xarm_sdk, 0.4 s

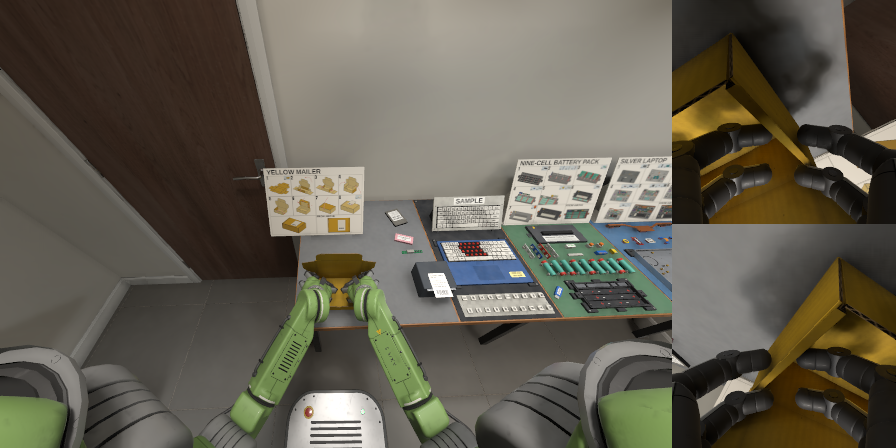R 487 -86 54, 63 1 -78, -41 85 -32, 18, tips 18 -17 131, 18 17 131, -18 17 131, -18 -17 131. L 487 58 53, 63 0 -78, 40 86 32, 18, tips 18 17 131, 18 -17 131, -18 -17 131, -18 17 131. Base. Camera 110 -1 808, 66 -1 -75, -1 -100 0
right.set_servo_cartesian([486.6, -86.2, 54.0, -157.8, 32.7, -141.7])
right.set_gripper_position(121)
right.move_thumb(18.0, -16.7, 130.8)
right.move_index(18.4, 17.2, 130.7)
right.move_middle(-18.4, 16.6, 130.8)
right.move_ring(-18.4, -16.6, 130.7)
left.set_servo_cartesian([486.5, 57.6, 53.2, 157.4, 32.6, 142.5])
left.set_gripper_position(120)
left.move_thumb(18.5, 17.1, 130.7)
left.move_index(18.4, -16.7, 130.8)
left.move_middle(-18.4, -17.2, 131.1)
left.move_ring(-18.4, 16.6, 130.5)
base.move(0.0, 0.0, 0.0)

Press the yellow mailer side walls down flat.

right.set_servo_cartesian([486.8, -88.0, 38.6, -157.9, 32.8, -142.0])
right.set_gripper_position(119)
right.move_thumb(18.0, -16.6, 130.8)
right.move_index(18.4, 16.6, 131.2)
right.move_middle(-18.4, 16.8, 130.9)
right.move_ring(-18.4, -23.2, 133.1)
left.set_servo_cartesian([486.3, 58.9, 38.2, 157.6, 32.8, 142.7])
left.set_gripper_position(121)
left.move_thumb(18.5, 16.5, 130.7)
left.move_index(18.4, -16.9, 130.8)
left.move_middle(-18.4, -17.3, 131.0)
left.move_ring(-18.4, 23.0, 132.9)
base.move(-0.1, 0.1, 0.0)
